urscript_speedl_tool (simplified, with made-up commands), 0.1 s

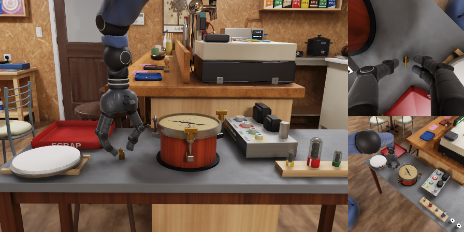R -156 327 828, 0 100 0, -85 0 -52, 32, tips 0 -28 177, 15 26 178, -15 27 178. Base. Camera 369, 0 27 96, 100 -1 0

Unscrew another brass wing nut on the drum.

speedl(in_tool([-0.006, 0.006, -0.183, 0.00, 0.00, 0.00]), a=5)
rq_move(200)
set_thumb([0.000, 0.000, 0.000])
set_index([0.000, 0.000, 0.000])
set_middle([0.000, 0.000, 0.000])
set_base([0.000, 0.000, 0.00])
